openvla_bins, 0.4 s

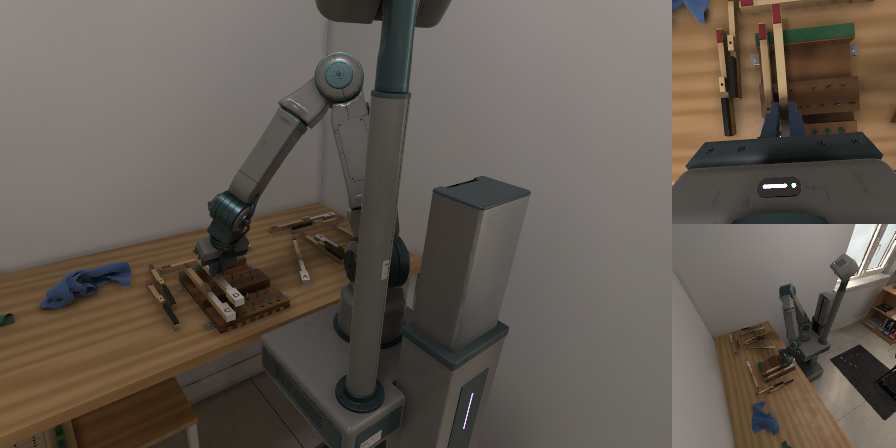R -295 115 1042, -33 64 69, 79 -22 58, 12. Base. Camera 649, 5 -91 -41

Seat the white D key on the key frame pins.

128 137 133 126 125 129 0 128 128 128
